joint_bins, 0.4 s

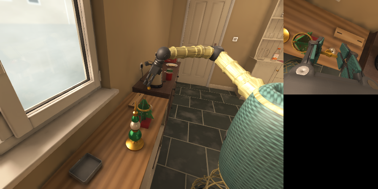R joints 116 45 79 110 94 74 43, 753 -112 284, 36 15 -92, 39 -92 1, 48. Torso joints 524. Camera 264 637 665, 51 -71 -48, -80 -60 4

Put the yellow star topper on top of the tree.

138 102 135 128 135 137 161 95 128
